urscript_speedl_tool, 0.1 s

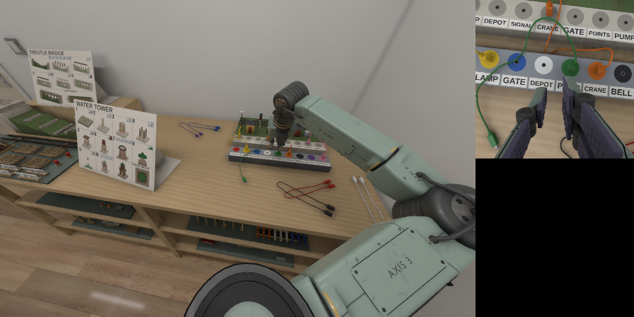R 154 396 513, 6 92 39, 100 -3 -7, 18. Base. Camera 532, 0 68 73, 100 0 0

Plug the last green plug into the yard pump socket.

speedl(in_tool([-0.088, -0.190, -0.013, -0.05, -0.90, -0.70]), a=5)
rq_move(217)
set_base([0.000, 0.000, 0.00])
